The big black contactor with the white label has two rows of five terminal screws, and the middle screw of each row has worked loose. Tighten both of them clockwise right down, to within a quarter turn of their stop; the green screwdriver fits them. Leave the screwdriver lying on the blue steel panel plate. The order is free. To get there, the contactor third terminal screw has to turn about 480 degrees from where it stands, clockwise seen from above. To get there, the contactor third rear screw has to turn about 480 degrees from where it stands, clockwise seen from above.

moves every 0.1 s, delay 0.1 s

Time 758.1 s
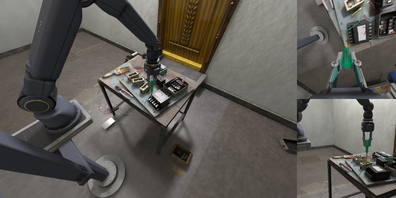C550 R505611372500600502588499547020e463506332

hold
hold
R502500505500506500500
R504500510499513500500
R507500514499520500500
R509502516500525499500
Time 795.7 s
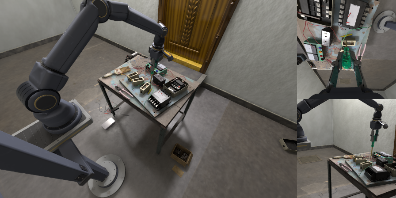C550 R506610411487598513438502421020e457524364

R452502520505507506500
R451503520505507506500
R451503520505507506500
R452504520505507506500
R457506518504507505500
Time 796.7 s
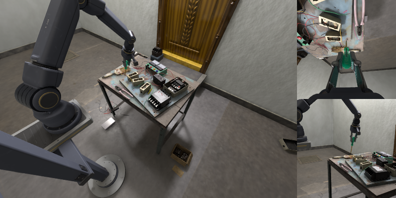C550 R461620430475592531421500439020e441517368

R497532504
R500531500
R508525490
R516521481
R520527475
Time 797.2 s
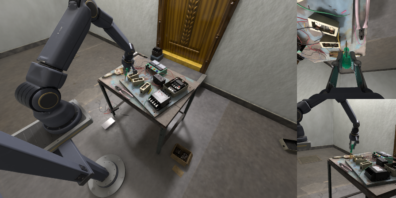C550 R460635431475591532421500439020e446527373

R519533474
R518537475498500498500
R515540479497500498500e515525503
R511538484e511526505
R508534488497500498500e509524505
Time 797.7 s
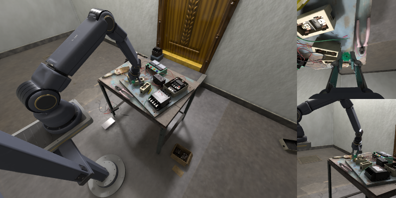C550 R469653419475591532421500439021e459537371

R506529492e505521505
R504525494
R503521496
R502518496
R502509497
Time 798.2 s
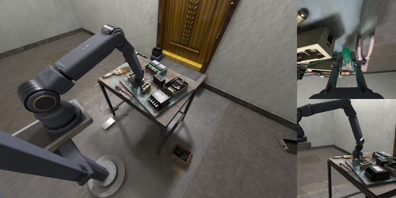C550 R472667415474591532421499439021e466548370

R502501498496500496500
hold
R500501498
hold
hold
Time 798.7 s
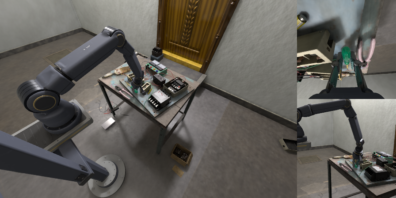C550 R472668415475592532421500439020e466549371

R500501499497499498513
hold
hold
hold
hold
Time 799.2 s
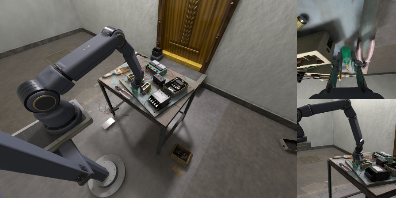C550 R472668414476592531421500439025e465549371

hold
R501498500
R500491500
R500482500
R500476500
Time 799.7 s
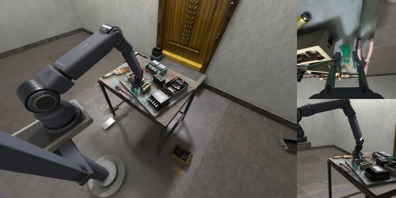C550 R472666414477593529421500438033e464547372

R500472500
R502468498
R503466496
R503463495
R504462495
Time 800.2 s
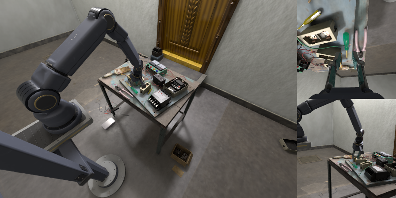C550 R473649413477593529421500438033e459534369

R504470496
R503480497
R501490499
hold
R500500500
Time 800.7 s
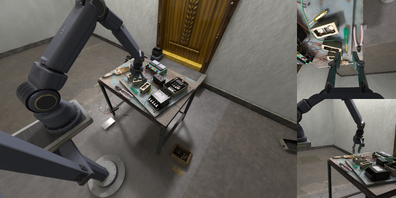C550 R475637411477593529421500438033e455523365

hold
hold
hold
hold
hold
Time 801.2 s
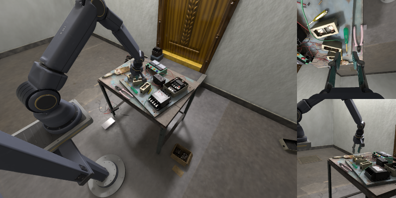C550 R475637411477593529421500438033e455523365

hold
hold
hold
hold
hold
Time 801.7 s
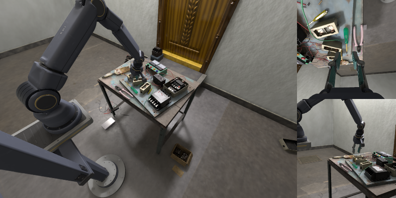C550 R475637411477593529421500438033e455523365

done
